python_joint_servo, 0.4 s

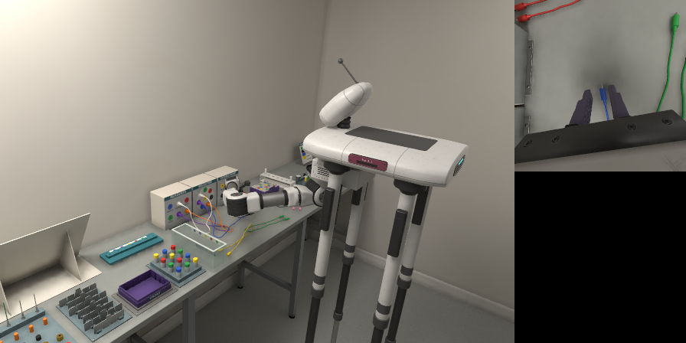R joints -57 85 100 108 79 56 -143, 723 -96 55, 6 -52 -85, -99 -13 0, 29. Torso joints 674. Base. Camera -393 1360 966, 54 -76 -35, -80 -60 6
arm.servo_j([-0.995, 1.484, 1.742, 1.892, 1.377, 0.974, -2.490])
arm.gripper.move(0.029)
torso.move(0.674)
base.move(0.000, 0.000, 0.000)

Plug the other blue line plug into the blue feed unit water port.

arm.servo_j([-1.060, 1.332, 1.776, 1.844, 1.359, 0.918, -2.311])
